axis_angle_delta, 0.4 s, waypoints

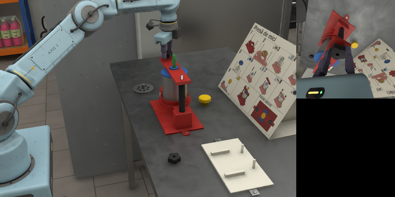R 652 357 208, 0 0 -100, 67 74 0, 36. Base. Camera 309 -951 736, 17 87 -47, 97 -22 -5

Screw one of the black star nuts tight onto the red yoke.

position: 0.5 -1.5 0.0; rotation: -0.01 0.01 -1.00 51.9; gripper: 0.0
base: 0.0 0.0 0.0
